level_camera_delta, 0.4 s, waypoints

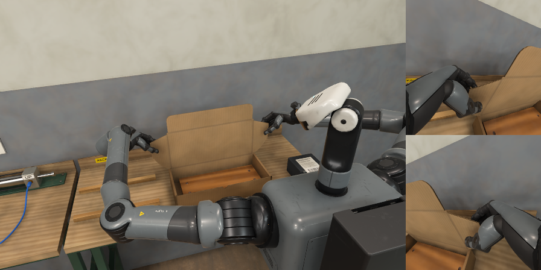R 244 622 1108, -75 64 -18, -24 -1 97, 30, tips 17 24 123, 26 70 125, 6 70 125, -15 71 121. L -232 623 994, 74 64 19, 24 1 -97, 30, tips 17 -23 123, 26 -70 125, 6 -70 124, -15 -70 121. Base. Camera 1688, -3 50 87, 100 5 0

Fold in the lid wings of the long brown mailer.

R500501500500500500501t500500500i500500500m500500500r500500500 L501499500500500500501t500500500i500500500m500500500r500500500 B500500500
